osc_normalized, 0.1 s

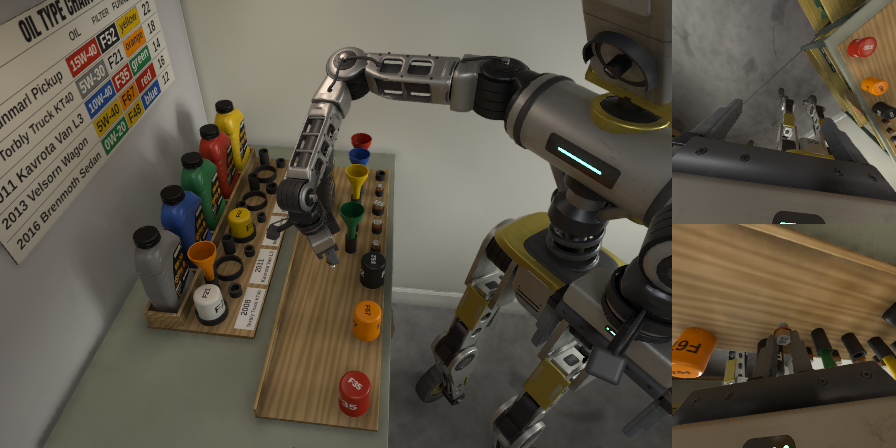R 364 -297 78, -34 7 -94, -18 -98 -1, 18. L 333 216 354, 0 0 -100, 0 -100 0, 110. Base. Camera 690 278 812, -36 -62 -69, -86 50 0

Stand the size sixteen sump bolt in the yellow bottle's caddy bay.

[0.016, -0.104, 0.040, 0.000, 0.000, 0.000, 1.00, 0.000, 0.000, 0.000, 0.000, 0.000, 0.000, -1.00, 0.000, 0.000, 0.000]
